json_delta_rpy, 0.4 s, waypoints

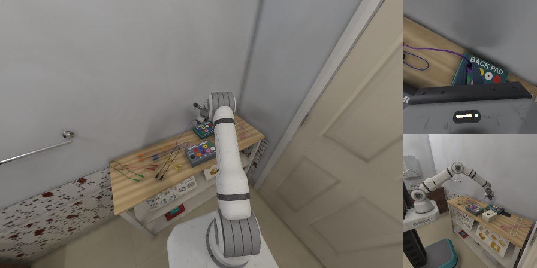R 812 -119 134, 48 19 -86, 67 -71 22, 10. Base. Head -18 43. Camera 2 124 793, 69 -23 -68, -31 -95 0

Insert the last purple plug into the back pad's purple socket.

{"arm": {"position": {"x": 5.7, "y": -16.4, "z": -27.7}, "rotation": {"roll": 13.6, "pitch": -3.0, "yaw": -10.9}, "grip": 0.01}}
